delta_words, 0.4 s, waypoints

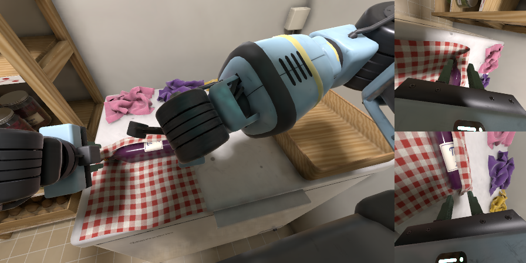R -32 312 254, -13 82 56, -17 -58 80, 34. L -235 313 205, -13 81 58, -17 -59 79, 34. Base. Camera 385, 0 74 67, 100 0 0

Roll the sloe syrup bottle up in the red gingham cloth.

R right 2 up 1 near 6 tipaway 0 close 1 L right 1 up 3 near 6 close 1 B500500500
